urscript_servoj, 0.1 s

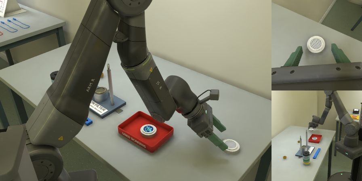R joints 70 44 112 -115 30 -31, 180 -531 46, -23 -67 -71, -95 33 0, 74. Torso joints 457. Camera -444 -193 668, 83 -10 -55, -14 -99 -4
servoj([1.2151, 0.7682, 1.9567, -2.0117, 0.5174, -0.5449])
rq_move(83)
set_torso([0.457])

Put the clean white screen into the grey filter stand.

servoj([1.2416, 0.8212, 1.9109, -2.0554, 0.5110, -0.5212])
